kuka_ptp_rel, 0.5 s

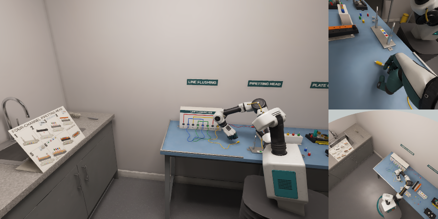R joints -7 130 94 -53 102 39, 353 -430 39, -10 -41 -91, -90 43 -10, 10, tips 18 29 106, 18 64 108, 6 43 74, -10 40 66, -21 39 60. Torso joints 135. Base. Camera 256 927 746, 45 -82 -34, -88 -48 0

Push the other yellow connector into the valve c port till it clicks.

PTP_REL {A1 -0.89, A2 -1.11, A3 1.71, A4 3.27, A5 2.70, A6 6.36}
GRIP(9.4)
